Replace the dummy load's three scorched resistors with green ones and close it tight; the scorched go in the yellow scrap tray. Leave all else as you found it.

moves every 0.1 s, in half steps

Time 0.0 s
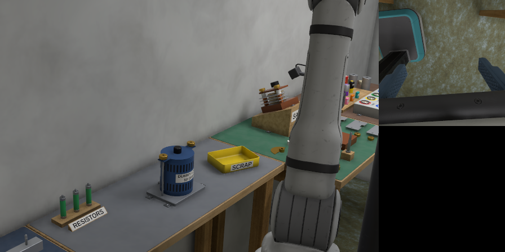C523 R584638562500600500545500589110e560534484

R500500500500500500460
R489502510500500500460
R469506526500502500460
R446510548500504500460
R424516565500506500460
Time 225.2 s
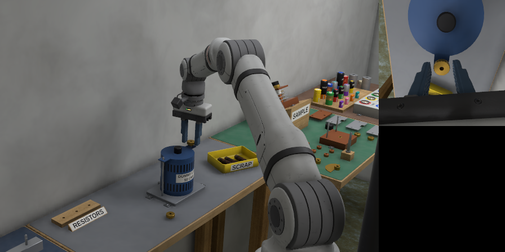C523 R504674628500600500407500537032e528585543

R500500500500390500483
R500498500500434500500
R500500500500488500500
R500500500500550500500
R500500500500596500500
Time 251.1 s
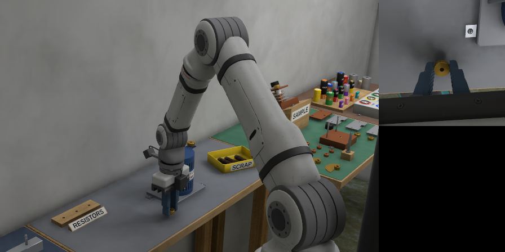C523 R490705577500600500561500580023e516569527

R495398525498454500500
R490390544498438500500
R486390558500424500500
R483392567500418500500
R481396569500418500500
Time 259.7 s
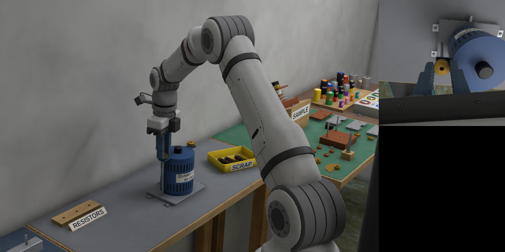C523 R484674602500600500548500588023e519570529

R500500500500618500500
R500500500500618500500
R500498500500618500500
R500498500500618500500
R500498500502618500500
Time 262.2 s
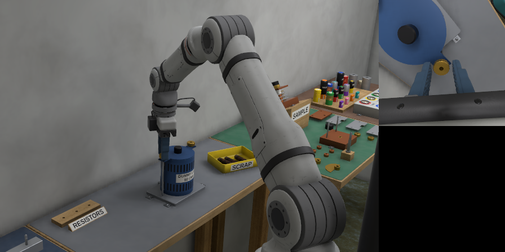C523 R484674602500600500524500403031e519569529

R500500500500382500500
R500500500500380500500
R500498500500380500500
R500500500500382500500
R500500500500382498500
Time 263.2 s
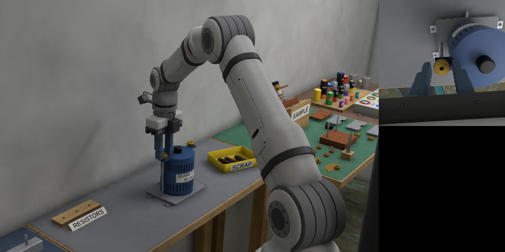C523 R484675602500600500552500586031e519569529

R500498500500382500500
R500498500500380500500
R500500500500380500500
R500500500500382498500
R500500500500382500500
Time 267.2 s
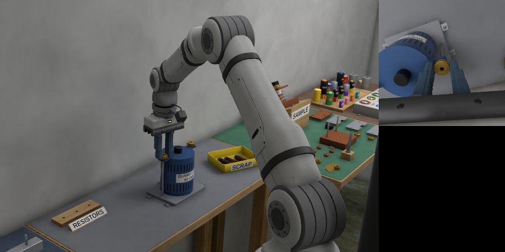C523 R484675602500600500421500438024e519570529

hold
R500500500500450500510
R500500500500400500508
R500500500500382500500
R500498500500382500500
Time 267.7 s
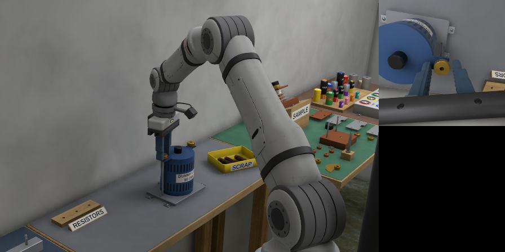C523 R484675602500600500469500405032e519570529

R500498500500380500500
R500500500500380500500
R500500500500382500500
R500500500500382500500
R502498500500380500500
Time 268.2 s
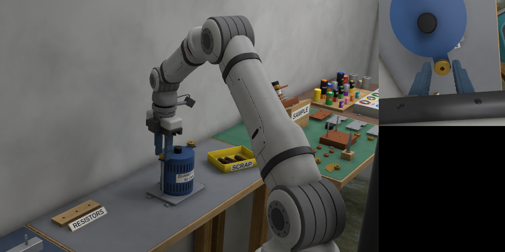C523 R483675602500600500572500430032e519570529

R502498500500380500500
R500500500500382500500
R500500500500382500500
R500500498500382498500
R500500498500382498500
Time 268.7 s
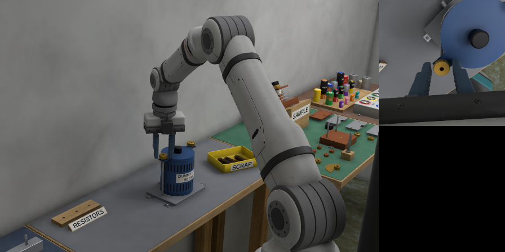C523 R484675602500600500594500534032e519570529

R500500500500380500500
R500500500500380500500
R502498500500382500500
R500498500500382500500
R500500500500382500500
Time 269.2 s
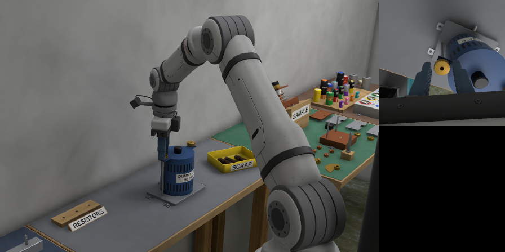C523 R484675602500600500521500598032e519570529

R500500500500380500500
R500500500500380500500
R500500500500382500500
R500500500500382500500
R500500500500380500500
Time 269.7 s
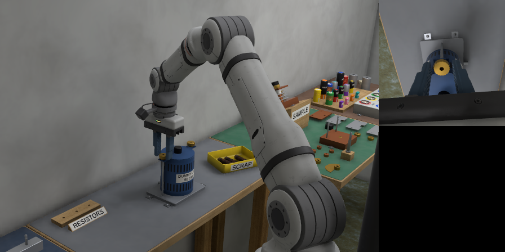C523 R484675602500600500415500552032e518570529

R500500500500380500500
R500500500500390500484
R500498500500434500500
R500498500500488500500
R502500500500550500500
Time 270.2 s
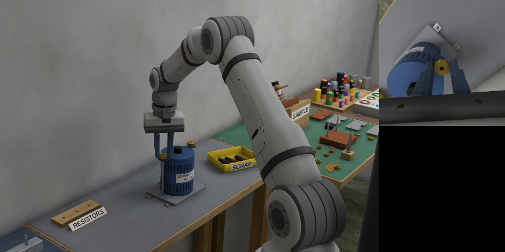C523 R484675602500600500402500483024e518570529

R500500500500596500500
R500500498500616500500
R500500500502618500500
R500500500502618500490
R500500500500618500500
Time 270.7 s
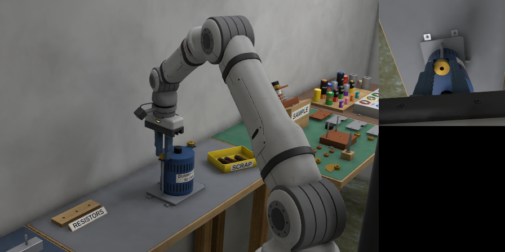C523 R484675602500600500426500567023e518570529

R500500500500618502500
R500500500500620502500
R500500500500620500500
R500500500500618500500
R500500500500618500500
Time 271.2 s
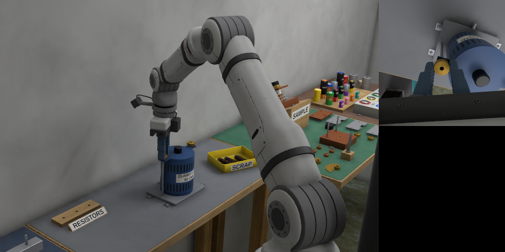C523 R484675602500600500538500592023e518570529

R500500500500618500500
R500500500500618500500
R500500500500618500500
R500500500500618500500
R500500500500618500500
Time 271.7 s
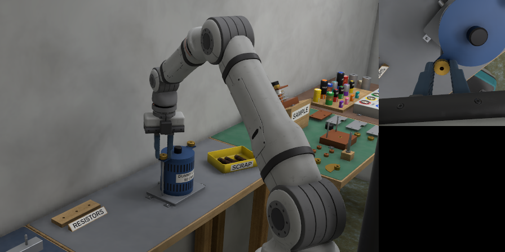C523 R484675602500600500598500518023e518570529

R500500500500620500500
R500500500502620500500
R500500500502618500500
R500500500500618500500
R500500500500618502500
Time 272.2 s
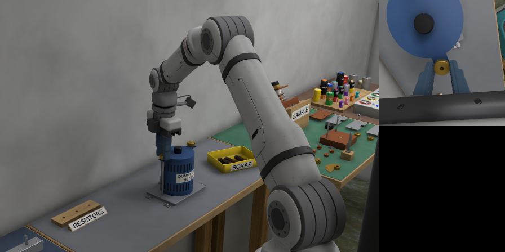C523 R484675602500600500559500419023e518570529

R500500500500618502500
R500500500500618500500
R500500500500618500500
R500500500500618500500
R500500500500612500500
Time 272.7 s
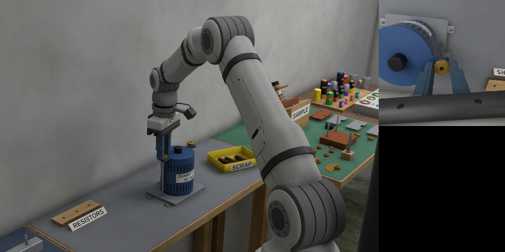C523 R484675602500600500444500417023e518570529

R500500500500570500500
R500500500500524500500
hold
hold
R500500500500450500510
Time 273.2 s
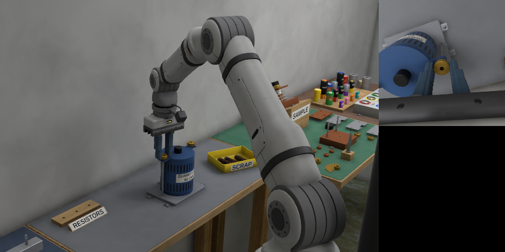C523 R484675602500600500421500438023e518570529

R500500500500400500509
R500500500500382500500
R500500500500382500500
R500498500500382500500
R500498500500382500500
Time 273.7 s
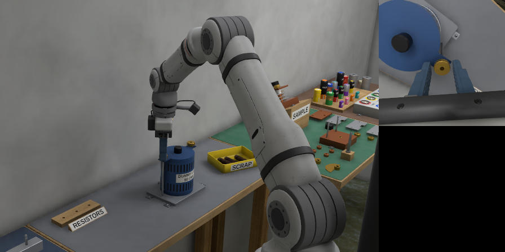C523 R483675602500600500513500401032e518570529

R500500500500380500500
R502500498500380500500
R502500498500382500500
R500498500500382500500
R500498502500380500500
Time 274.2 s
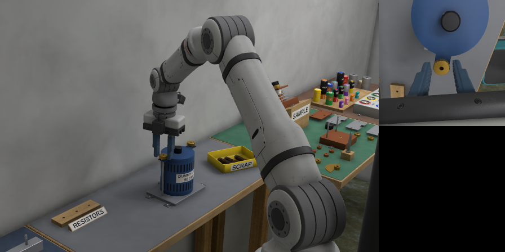C523 R484675602500600500591500458032e519570529

R500500500500380500500
R500500500500382500500
R500500500500382500500
R500500500500382500500
R500500500500382500500
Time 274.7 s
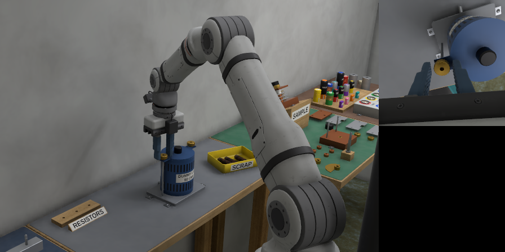C523 R484675602500600500577500564032e519570529

R500500500500380498500
R500500500500380498500
R500500498500382500500
R502498498500382500500
R502498500500380500500
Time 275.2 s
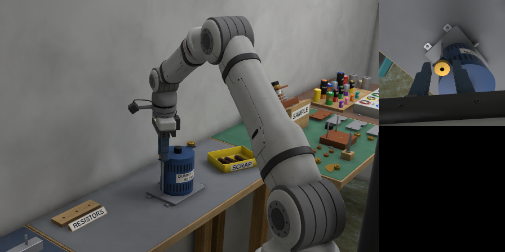C523 R483675602500600500476500597032e518570529

R500500500500380500500
R500500500500382500500
R500500500500382500500
R500498500500382500500
R500500500500390500468
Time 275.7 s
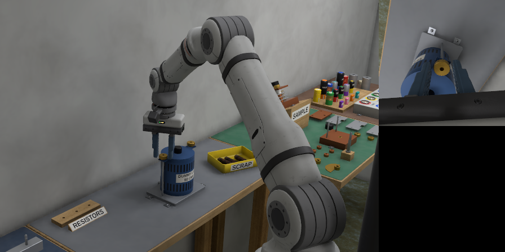C523 R484675602500600500400500510032e518570529

R500500500500434500500
R500500500500488500500
R500498500500548500500
R500500500500596502500
R500500500500616502500
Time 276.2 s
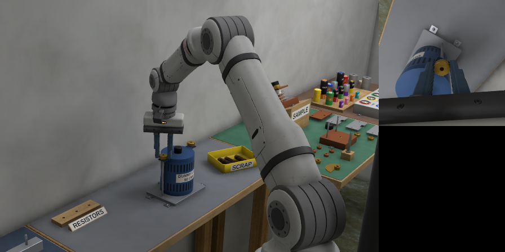C523 R484675602500600500400500506023e518570529

R500498500500618500500
R500498500500618500500
R500498500500618500500
R500498500500618500500
R500498500500618500500
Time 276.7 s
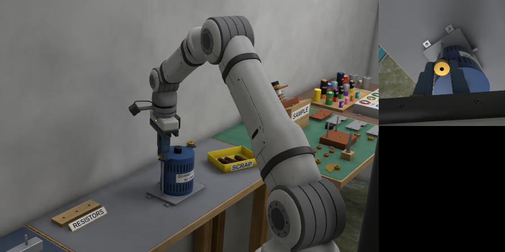C523 R484675602500600500472500596023e518570529

R500498500500618500500
R500498500500618500500
R500498500500620500500
R500498500500620500500
R500498500502618500500
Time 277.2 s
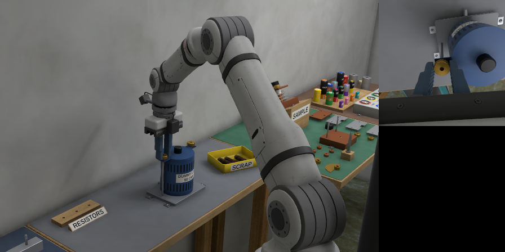C523 R484675602500600499574500568023e518570529

R500498500502618500500
R500498500500618500500
R500498500500620500500
R500498500500620500500
R500498500500618500500
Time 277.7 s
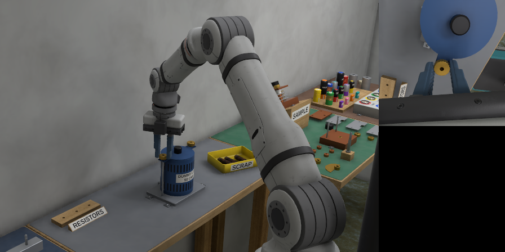C523 R484675602500600500593500464023e518570529

R500498500500618500500
R500498500500620500500
R500498500502622500500
R500500500502618500500
R500500500500602502500
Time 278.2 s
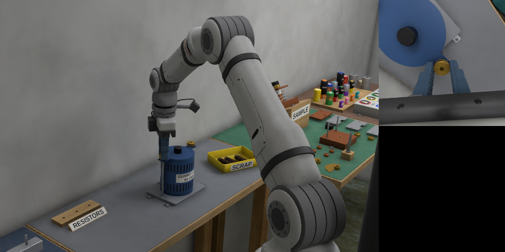C523 R484675602500600500511500401024e518570529

R500500500500586502500
R500500500500578500500
R500500500500570500500
R500500500500544500500
R500500500500518500500
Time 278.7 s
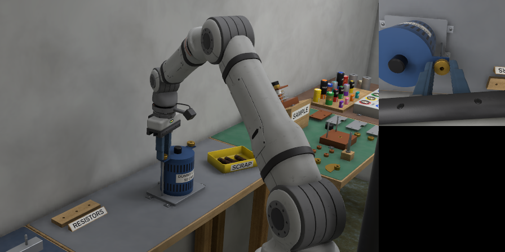C523 R484675602500600500451500413024e519570529

R500500500
hold
R500500500500502500512
hold
hold
hold
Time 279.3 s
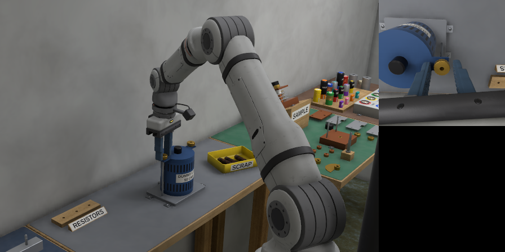C523 R484675602500600500447500415035e519570529

R500496500
R500480500
R504462497500500500535
R515440488
R527428476
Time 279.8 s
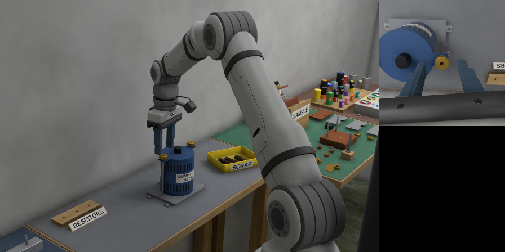C523 R485668601500600500447500415053e520566526

R547432461
R564448449
R567462445
R564474447
R551482459
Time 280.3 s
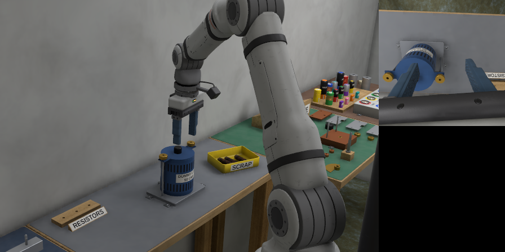C523 R500654589499600500447500415070e531550512

R534488471
R516494486
hold
hold
hold
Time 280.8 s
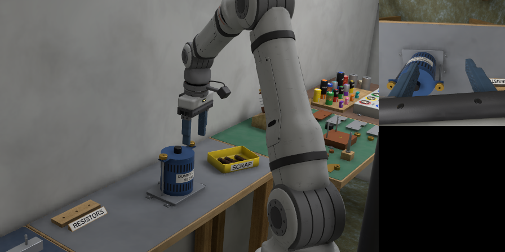C523 R505652585500600500447500415070e533547509

R500500500
hold
hold
hold
hold
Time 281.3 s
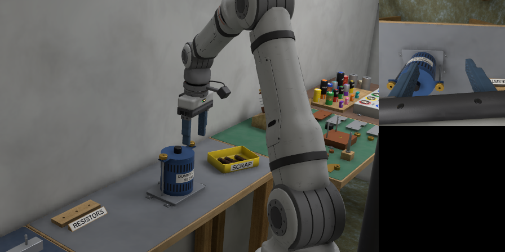C523 R505653585500600500447500415070e533547509

hold
hold
hold
hold
hold
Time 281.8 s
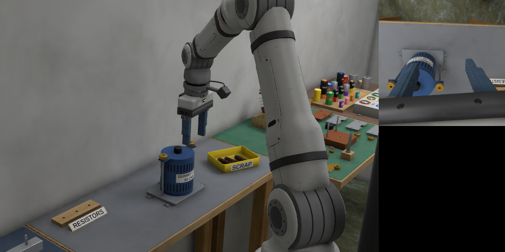C523 R505653585500600500447500415070e533547509

done
